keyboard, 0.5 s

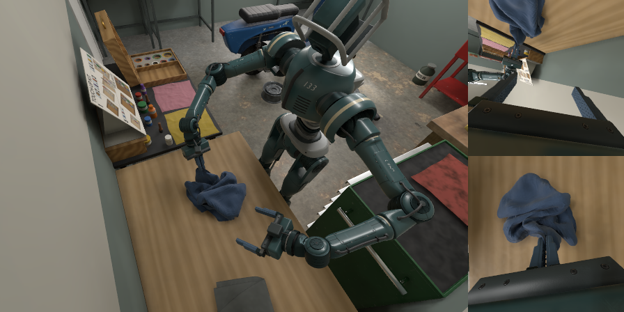R -87 876 576, 24 90 -36, -82 -1 -57, 4. L 98 711 256, -77 42 47, -52 1 -85, 110. Base. Camera 1818, 5 80 59, 100 -7 0

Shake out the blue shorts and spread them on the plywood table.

R> d23 r92 s12 k2 e3 l1 z2
